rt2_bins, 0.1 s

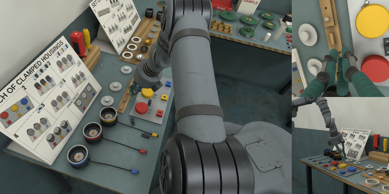R 419 -337 853, 34 -11 -93, -81 -54 -23, 11. Base. Camera 272 199 1521, 10 -62 -78, -95 -28 10

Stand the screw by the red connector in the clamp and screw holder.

0 132 111 128 143 119 120 239 128 128 128
